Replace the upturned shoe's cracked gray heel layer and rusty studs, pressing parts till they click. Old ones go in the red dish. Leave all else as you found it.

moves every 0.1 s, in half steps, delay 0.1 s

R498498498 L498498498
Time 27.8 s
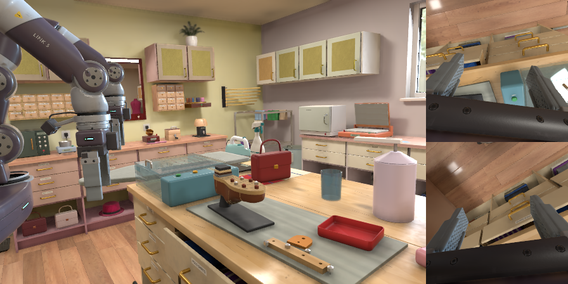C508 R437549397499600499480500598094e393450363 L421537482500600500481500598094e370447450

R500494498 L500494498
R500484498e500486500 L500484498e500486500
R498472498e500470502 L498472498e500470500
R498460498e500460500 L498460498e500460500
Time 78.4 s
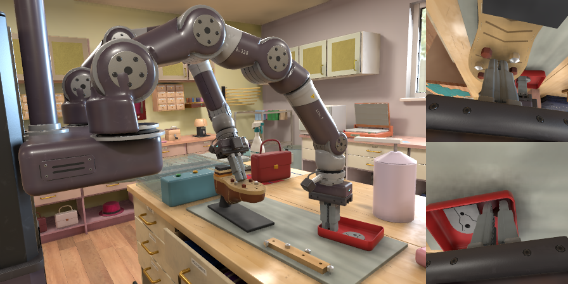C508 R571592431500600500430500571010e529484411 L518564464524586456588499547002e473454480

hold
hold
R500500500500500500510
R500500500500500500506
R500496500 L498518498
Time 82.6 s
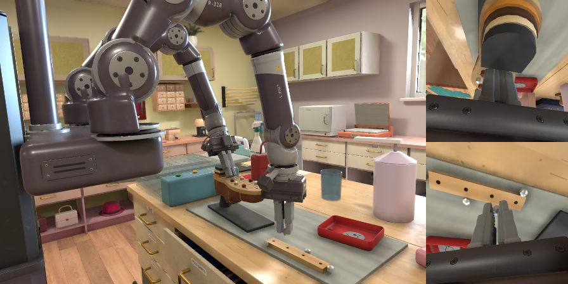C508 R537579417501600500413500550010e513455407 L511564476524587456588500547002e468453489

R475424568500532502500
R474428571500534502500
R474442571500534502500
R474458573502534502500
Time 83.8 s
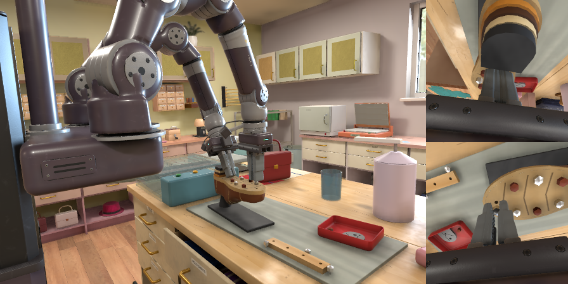C508 R526560448500600500451500587010e499445420 L511564476524587456588500547002e468453489

R500510500
R500522500500502500500
R500522498
R498516498
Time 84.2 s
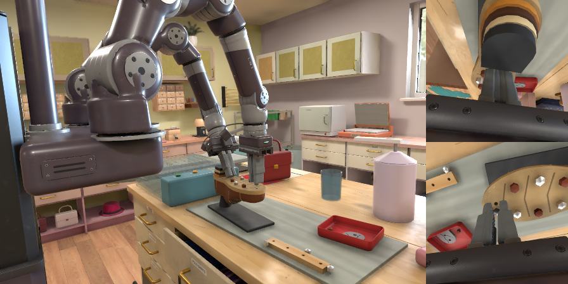C508 R527564448500600500452500588010e500448421 L511564476524586456588500547002e468453489

R498508500
hold
R498500500
hold
R498502500
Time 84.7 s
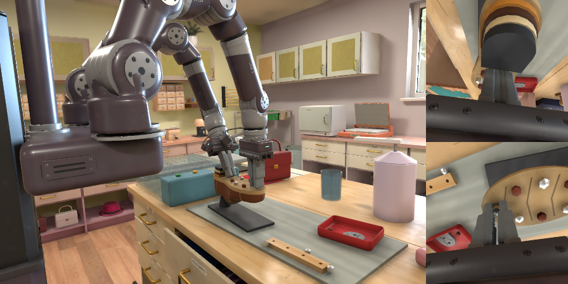C508 R527565448500600500452500588010e501449421 L511564476524587456588500547002e468453489

R498508500
R498516500
R498522500
R498530500
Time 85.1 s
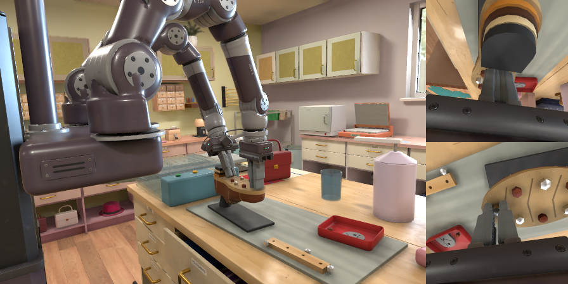C508 R527566448501600500452500588010e501449422 L511564476524587456588499547002e468453489

R498532500
hold
hold
R498528500
R498526500
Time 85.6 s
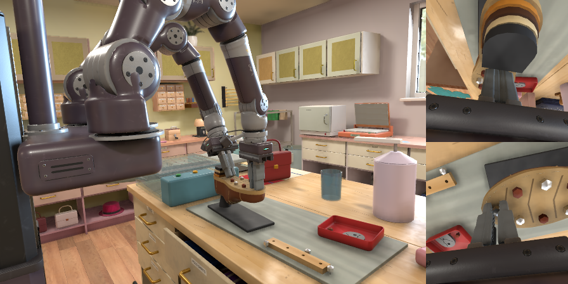C508 R527567448501600500452500588010e501450422 L511564476524587456588499547002e468454489

R498516500
R498504500498500502513
R498502502
hold
hold
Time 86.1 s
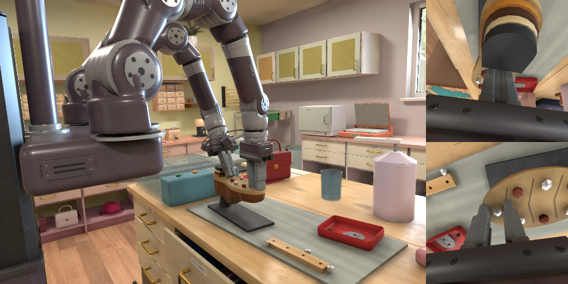C508 R527567448500600499452500588023e501450422 L511564476523587456588500547002e468453489

R498500502
R498494502
R498486500
R498482500
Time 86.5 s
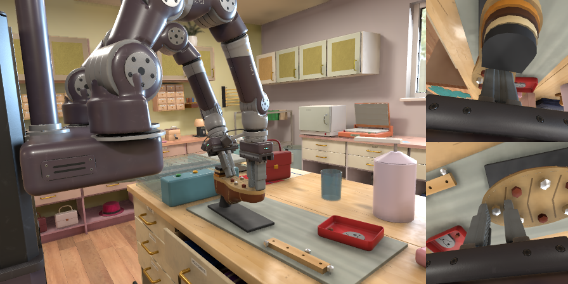C508 R527565448500600499452500588023e501449422 L511564476523586456588500547002e468453489

R496480501
R485478505
R472478512
R461486518
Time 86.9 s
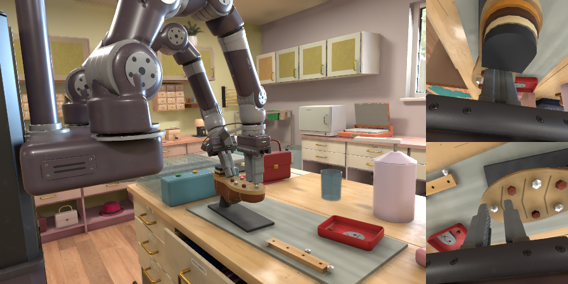C508 R523561450500600500452500588023e498445421 L511564476524586456588500547002e468453489

R459496519
R474500511
R491500504
hold
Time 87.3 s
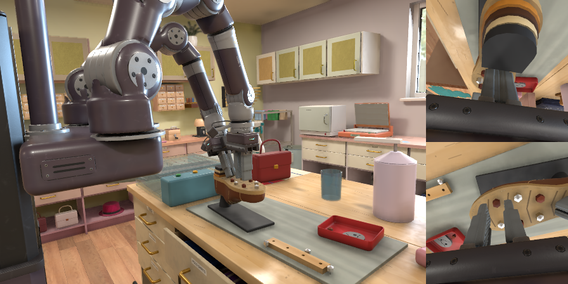C508 R518560452500600499452501588023e494444423 L511564476524586456588500547002e468453489

hold
hold
R500510500 L500508500
R500522498 L500510498
R500526498 L500514498
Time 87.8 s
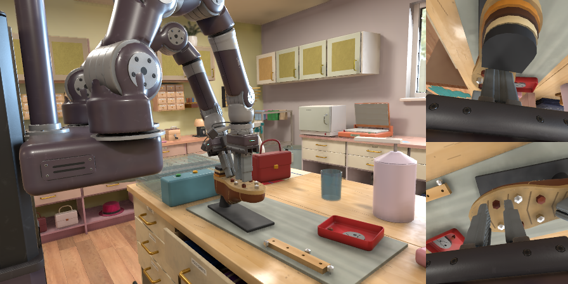C508 R518562452500600499452501588023e495445423 L511564476524586456588500547002e468453489

R500524500502498500500 L498516498
R500514500 L498518498
L498522498
R500500502
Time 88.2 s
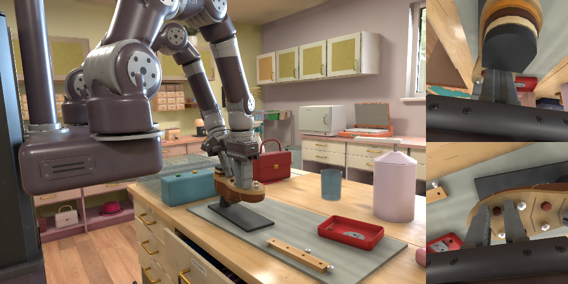C508 R518566452500600500452500587023e496448424 L511564476524586456588499547002e468454489

R500500502500500500477
hold
hold
hold
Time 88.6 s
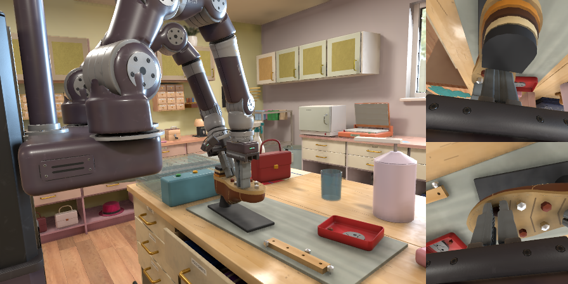C508 R518566452500600500451500587010e496448424 L511564476524586456588499547002e468454489

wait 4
R503500504
hold
hold
R503490504
R503478504
R503468504
R502470502
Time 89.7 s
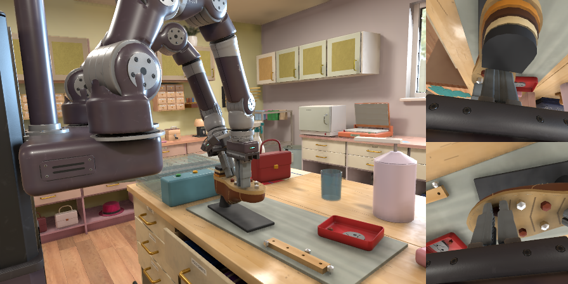C508 R518563453500600500452500587010e495446423 L511564476524586456588500547002e468454489

R500486500
hold
R502500502
hold
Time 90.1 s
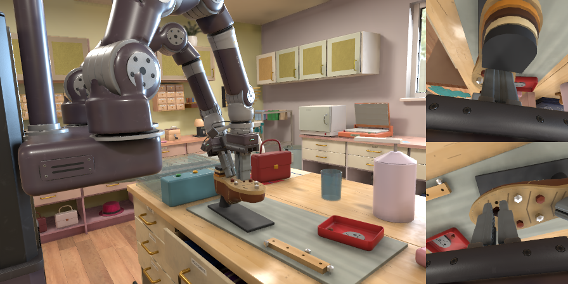C508 R518561452500600500451500587010e495445423 L511564476524586456588499547002e468454489

R502498502
R514494497498498500500
R533488491498496500500
R564492483500492500500
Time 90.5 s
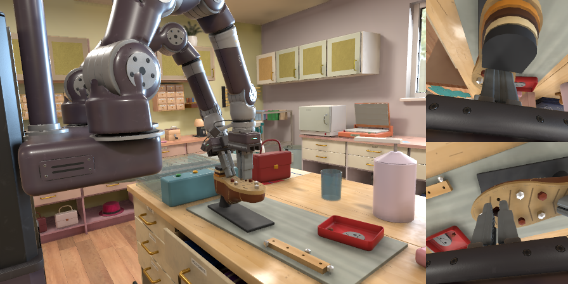C508 R521559451500600500450500587010e496444421 L511564476524586456588499547002e468454489

R591502475500488500500
R602512471500486498500
R604522471500486498500
R600540471500486498500
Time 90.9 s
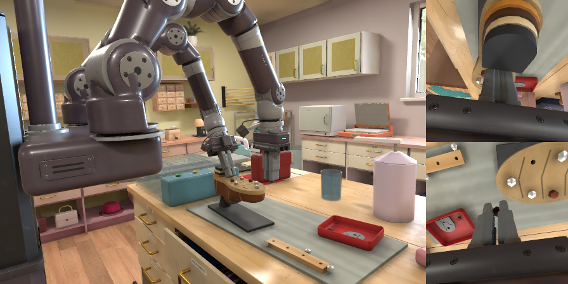C508 R540561446499600500443499582010e505448418 L511564476524586456588499547002e468454489

R594554473497486496500
R593560475499488496500
R591560475500488498500
R589560476500488498500
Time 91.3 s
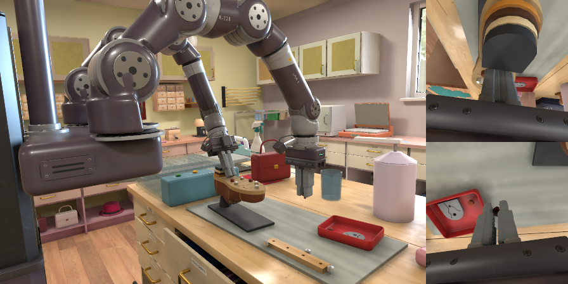C508 R563574439499600500434499575010e522466415 L511564476524586456588499547002e468454489

R581560477499488496500
R556558484499492496500
R529556494500496498500
R510548500
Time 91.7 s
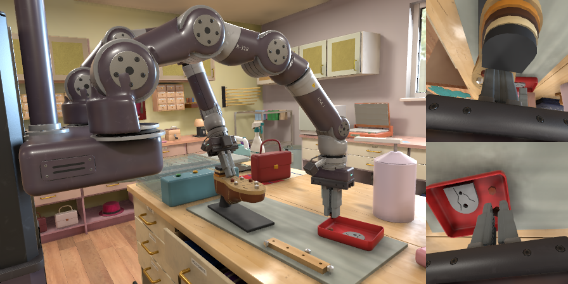C508 R576587435499600500430500571010e529483413 L511564476524586456588500547002e468453489

R500538502
R498522502
R500508502
hold
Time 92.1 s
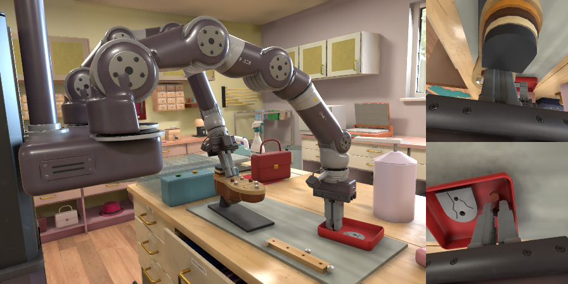C508 R576592435500600500430500571010e530488413 L511564476524586456588500547002e468454489

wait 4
R498500500
hold
hold
hold
R500500502500500500510
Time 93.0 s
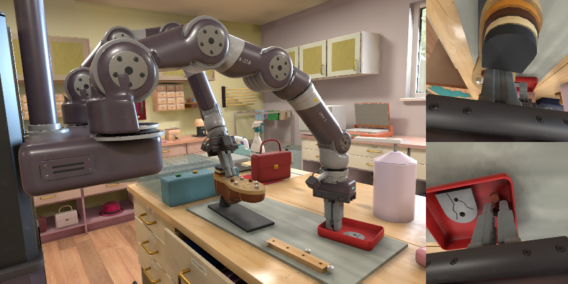C508 R575592435500600500430500571010e530488413 L511564476524586456588499547002e468454489

R500500502500500500506
hold
hold
R500486502 L498516498
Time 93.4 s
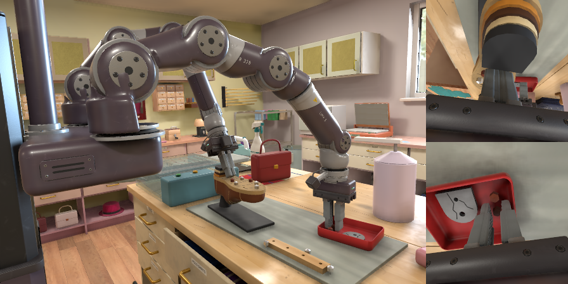C508 R576592435500600500430500571016e530488413 L511564476524586456588499547002e468454489

R500460502 L498506498
R483454485500498500508 L498484498
R452472453500496500500 L498454498
R430488428500496500500 L488444513
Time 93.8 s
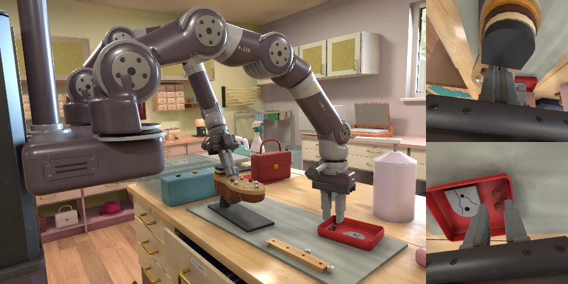C508 R572585431500600500428500570024e528476410 L512559477523587456588500547002e466449487

R422498418500496500500 L475464538
R422504420500494500500 L474490544
R428508425498494500500 L487510525
R438508437498496502500 L497514507
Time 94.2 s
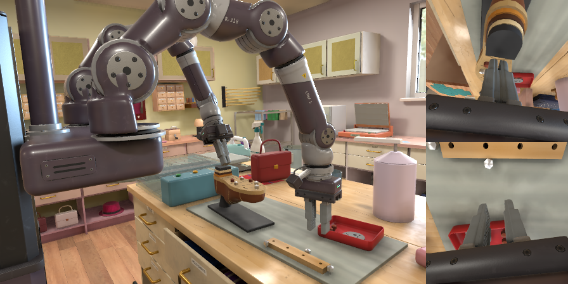C508 R555586414501600500426501567024e524466402 L507556484524587456588500547002e463447491

R456506454
R474504473498498500500 L500504498
hold
R498500498
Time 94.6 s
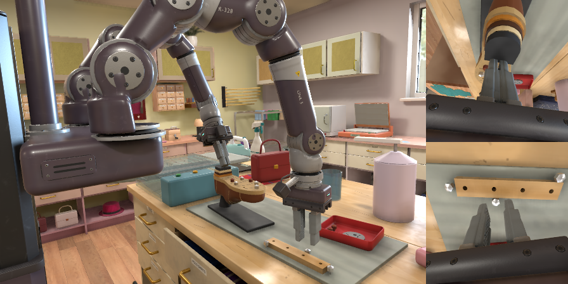C508 R549586407501600500425501566024e523464399 L507556484523587456588500547002e463447492

hold
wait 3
R498498498
hold
hold
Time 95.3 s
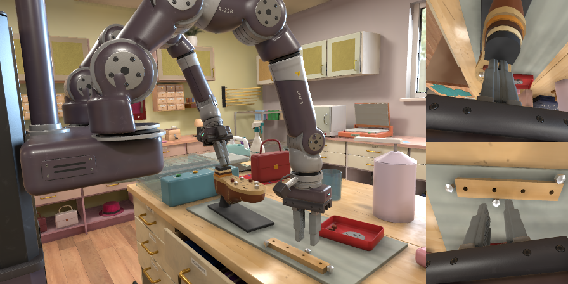C508 R549586407500600499425501566024e523464399 L507556484523587456588500547002e463447492

hold
R500512498502502500497
R499522496
R500524498
